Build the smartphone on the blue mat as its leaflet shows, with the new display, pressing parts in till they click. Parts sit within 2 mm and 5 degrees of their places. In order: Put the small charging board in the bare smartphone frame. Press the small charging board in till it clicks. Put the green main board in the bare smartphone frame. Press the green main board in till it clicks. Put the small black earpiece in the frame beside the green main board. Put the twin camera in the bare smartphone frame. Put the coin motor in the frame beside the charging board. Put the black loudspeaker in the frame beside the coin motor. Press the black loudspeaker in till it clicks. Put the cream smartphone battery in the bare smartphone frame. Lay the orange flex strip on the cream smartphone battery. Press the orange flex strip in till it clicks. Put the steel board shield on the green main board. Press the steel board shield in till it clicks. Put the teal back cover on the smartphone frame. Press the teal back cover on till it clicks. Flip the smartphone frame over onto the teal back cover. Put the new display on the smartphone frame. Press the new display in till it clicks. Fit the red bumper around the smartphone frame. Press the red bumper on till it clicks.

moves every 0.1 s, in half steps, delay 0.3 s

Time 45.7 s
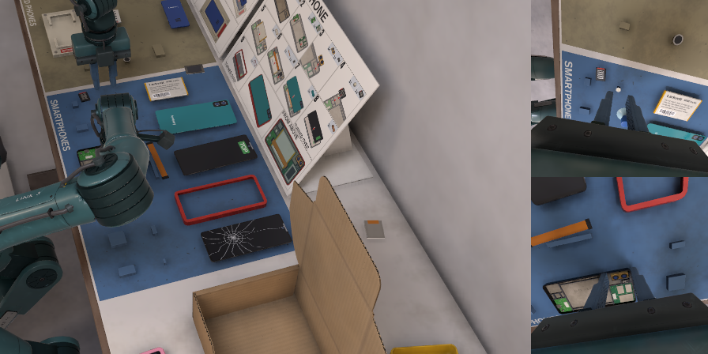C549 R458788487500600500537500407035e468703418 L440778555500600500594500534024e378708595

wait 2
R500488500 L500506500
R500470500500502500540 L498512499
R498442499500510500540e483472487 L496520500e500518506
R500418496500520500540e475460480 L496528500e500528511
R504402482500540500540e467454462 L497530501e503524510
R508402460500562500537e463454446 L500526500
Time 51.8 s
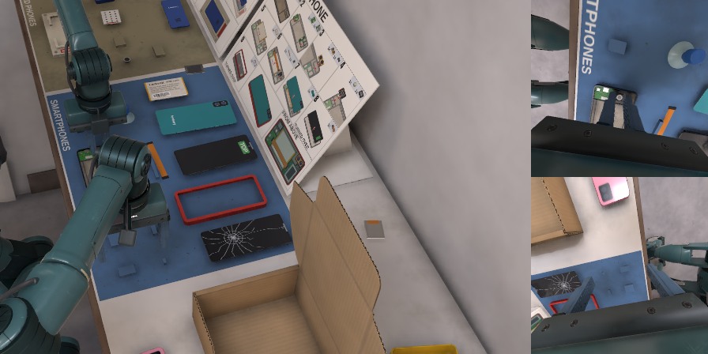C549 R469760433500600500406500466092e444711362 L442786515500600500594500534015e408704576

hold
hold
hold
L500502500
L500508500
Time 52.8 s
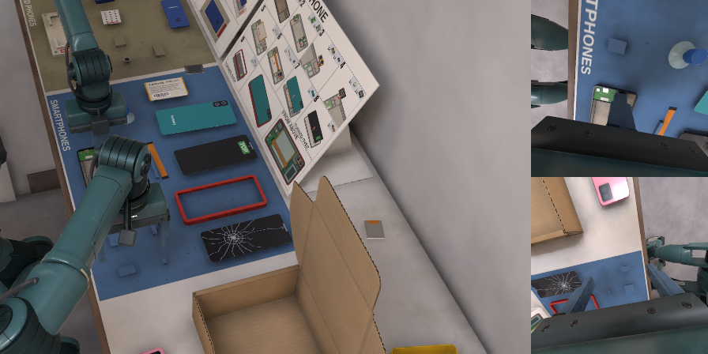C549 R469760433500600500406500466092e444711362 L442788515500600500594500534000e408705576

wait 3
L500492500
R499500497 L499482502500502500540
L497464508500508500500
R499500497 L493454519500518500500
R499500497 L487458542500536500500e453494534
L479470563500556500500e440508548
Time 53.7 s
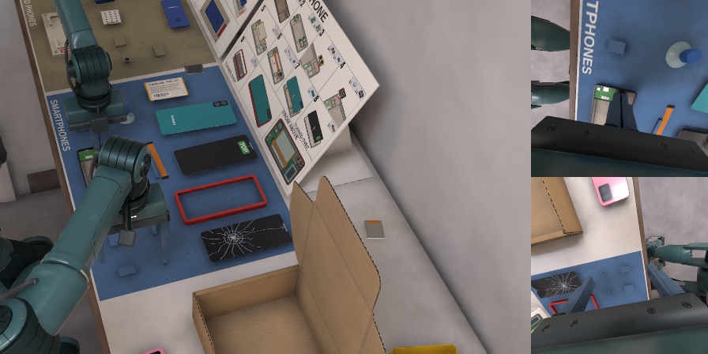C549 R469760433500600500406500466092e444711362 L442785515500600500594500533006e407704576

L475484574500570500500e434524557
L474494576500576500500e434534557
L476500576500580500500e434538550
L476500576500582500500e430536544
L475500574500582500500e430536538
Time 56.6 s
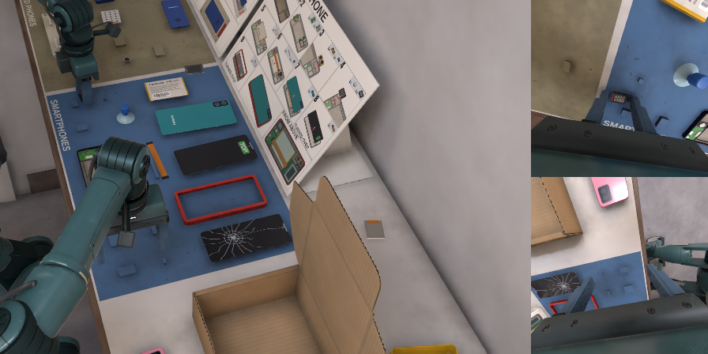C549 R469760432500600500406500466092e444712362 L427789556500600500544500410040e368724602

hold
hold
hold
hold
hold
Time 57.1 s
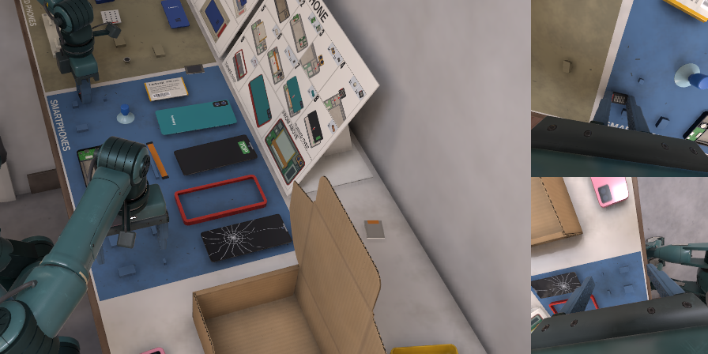C549 R469760432500600500406500466092e444712362 L427789556500600500544500410025e368725602

hold
L501484498
L504466495e501480496
L513446475500502500500
L523438449502504501500
L537454418502506501500
L550480395500506500500e611452449
L554496383498508499500e615458438
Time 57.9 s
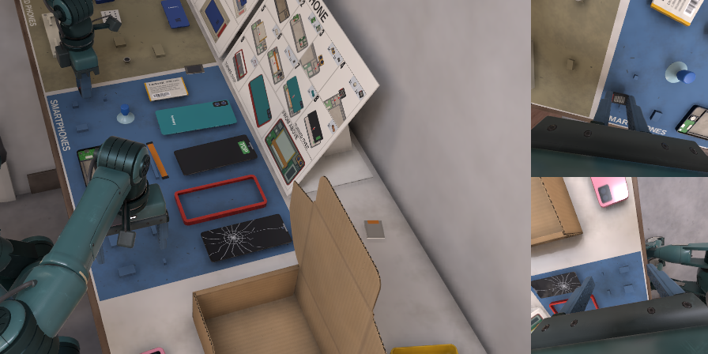C549 R469760432500600500406500466092e444711362 L429782554500600500543500410025e370721601

L553500387498508499500e609470430
L544510403498506499500e590486435
L534520425498506499500e569498447
L520524458498506499500
L507524486
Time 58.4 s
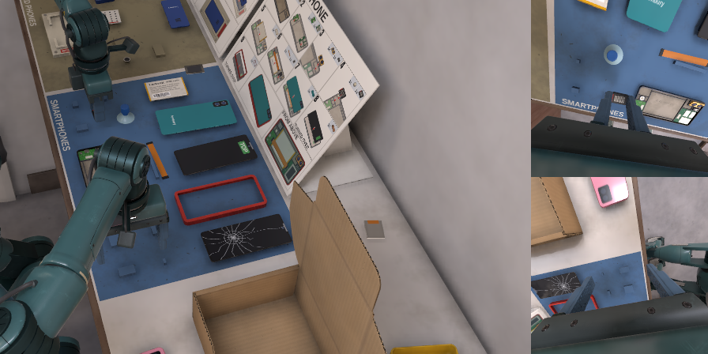C549 R469760432500600499406500466092e444711362 L441776527500600501537501407025e398709586

R500500500 L503516499
L500506500
hold
hold
hold
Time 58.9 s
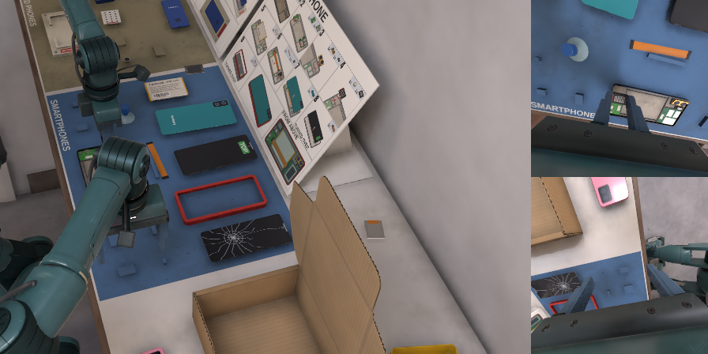C549 R469760432500600500406500466092e444712362 L446781516500600500534500406025e408710579

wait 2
L502504501
L502508501500502500500
L501514498
L501520498500502500500
L500522500
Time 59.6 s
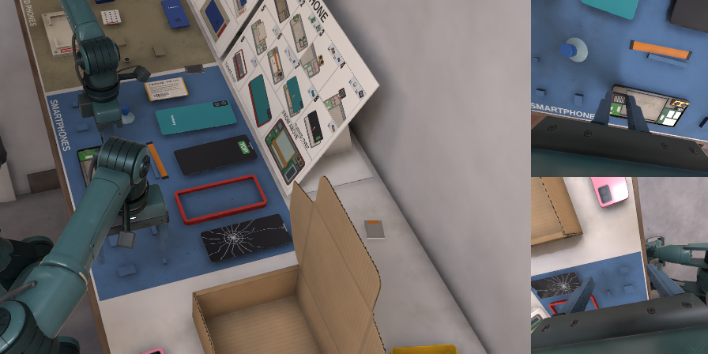C549 R469760432500600500406500466092e444712362 L446782516500600500534500406025e408711579

L500518500
L500512500
L500508500
hold
L501500503
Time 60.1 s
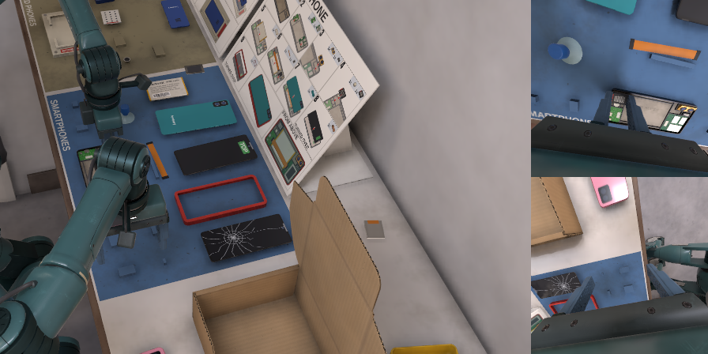C549 R469760432500600500406500466092e444712362 L446787516500600500533500406025e410713579

hold
L501500503500500500510
L500500500500500500506
hold
hold
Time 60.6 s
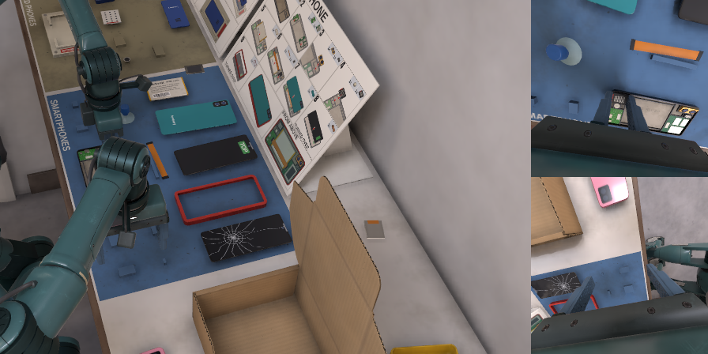C549 R469760432500600500406500466092e444712362 L446787517500600500533500405028e410713579

hold
hold
L496498499
L494496498500500500469
L496496500
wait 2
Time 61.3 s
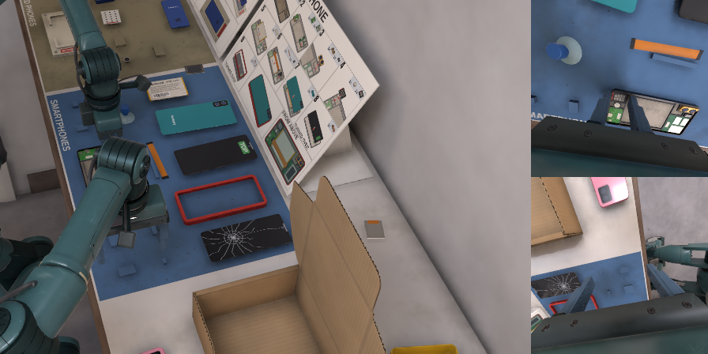C549 R469760432500600500406500466092e444712362 L446787516500600500533500405030e410713579

hold
hold
hold
L501502498
L501506498
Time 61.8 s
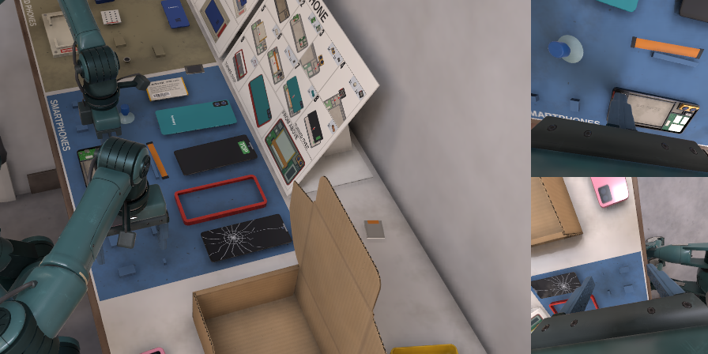C549 R469760432500600500406500466092e444712362 L445787516500600500533500405000e409713579

L500510500
L499512502
L499516502
L497518501
hold
L499516502
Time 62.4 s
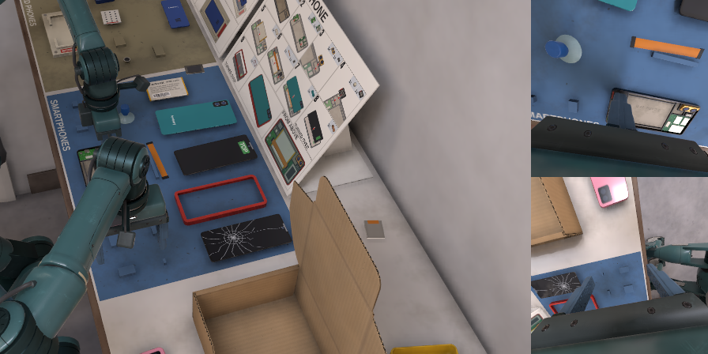C549 R469760432500600500406500466092e444712362 L446787516500600500533500405000e410713579

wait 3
L499504502
L500492500
L502478494
L510470485e506478485
L526480458
L545490431
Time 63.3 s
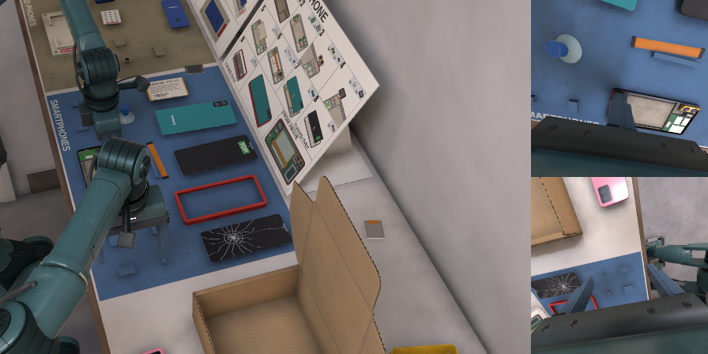C549 R469760432500600500406500466092e444712362 L445787516500600500533500405000e410713579

L553496415
L554500413
L548502422501500498500e546504423
L539504435e533504435
L525510460e519506460
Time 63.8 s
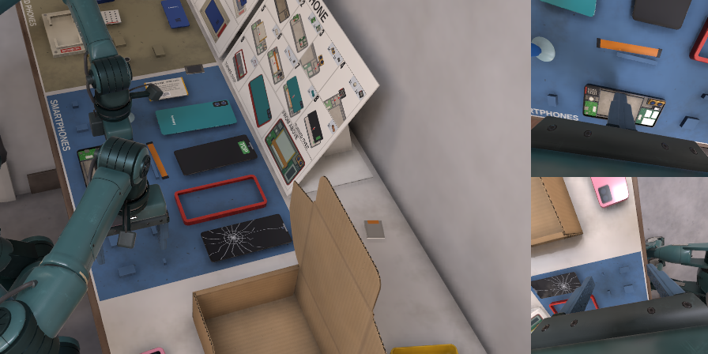C549 R469760432500600500406500466092e444711362 L455782500499600500533500405000e422711562

L513514481
L504510495
hold
L500500500
hold
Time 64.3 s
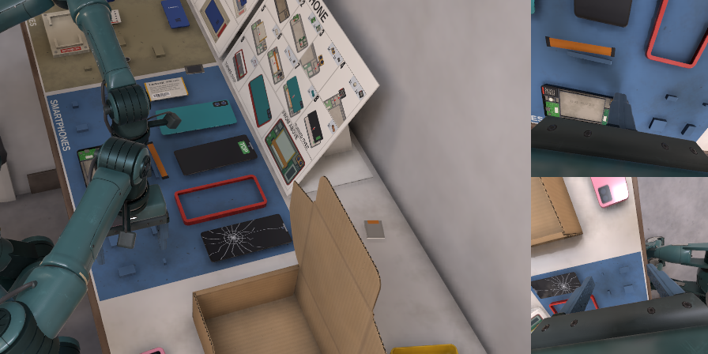C549 R469760432500600500406500466092e444712362 L463784488500600500533501405000e427713552

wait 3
L500502500
L500506500
L500510500
L500510500
L498508499
L498506499
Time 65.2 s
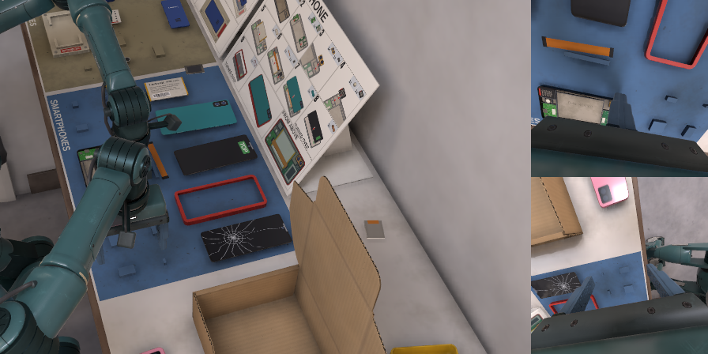C549 R469760432500600500406500466092e444712362 L463785488500600500533500405000e428713552

L496504499
L496502499
L496500499
L496500499
hold
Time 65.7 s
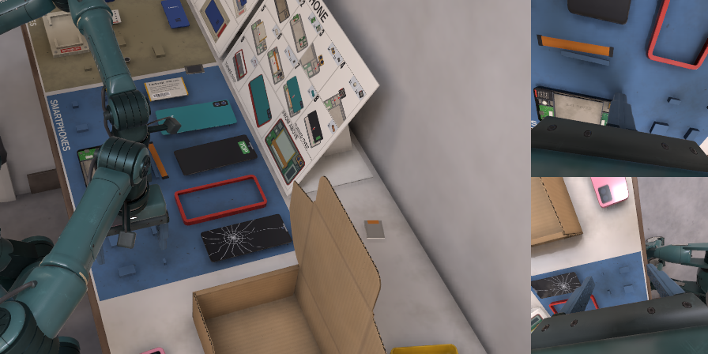C549 R469760432500600500406500466092e444712362 L462787488500600500533500405000e428714552

L498500499
hold
hold
L502500501
L504500501
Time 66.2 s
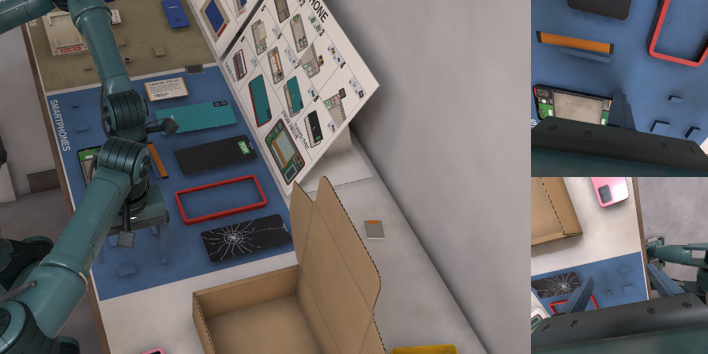C549 R469760432500600500406500466092e444712362 L462787488500600500533500405000e428714552

L504500501
hold
L502500501
hold
hold
hold
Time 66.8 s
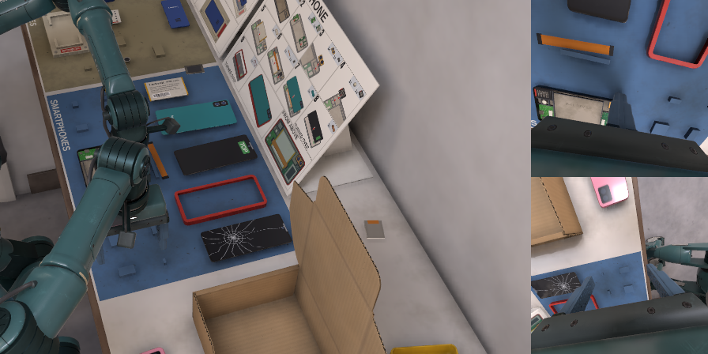C549 R469760432500600500406500466092e444712362 L462787488500600500533500405000e428714552

hold
L500486500
L500472504500500500540
L502456522500492500540
L507448545500482500540
L510460576500466500540
L514478601500452500540
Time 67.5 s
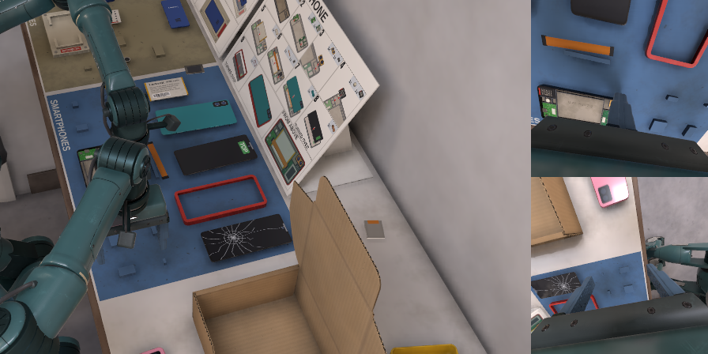C549 R469760432500600500406500466092e444712362 L462784488500600500533500405000e427713553

L516492613500440500540e454490566
L515500614499434502540e454492560
L515500614501432503540
L515500614502430501540
L515500614503430499539
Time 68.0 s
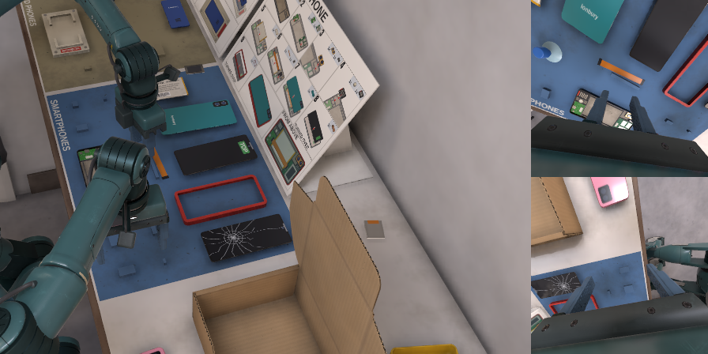C549 R469760432500600500406500466092e444712362 L465775510501600500564499423042e418709567

L515500614502430501500
L516500613500432500500
L515500608500434500500e472502524
L512502594502442501500
L511506573503454499500
